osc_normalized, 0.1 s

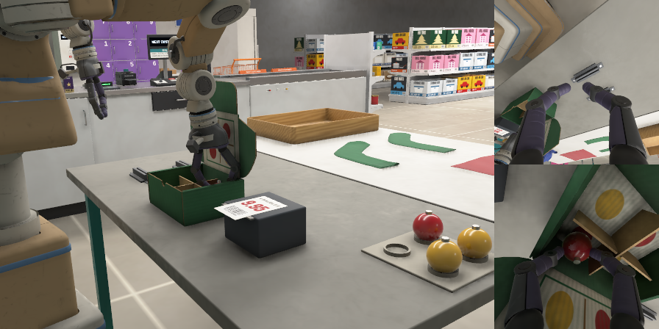R 428 -123 57, 19 -4 -98, -41 90 -11, 39, tips 0 -28 146, 0 28 146. L 350 281 201, 14 -11 -98, 65 76 0, 18, tips 0 17 146, 0 -17 147. Base. Camera -194 -915 358, 65 72 -24, 74 -67 -3

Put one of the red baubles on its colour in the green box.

[-0.003, -0.001, -0.012, 0.000, 0.000, 0.000, 0.62, 0.000, 0.000, 0.000, 0.000, 0.000, 0.000, 0.000, 0.000, 0.000, 0.000, 0.000, 0.000, 0.72, 0.000, 0.000, 0.000, 0.000, 0.000, 0.000, 0.000, 0.000, 0.000]
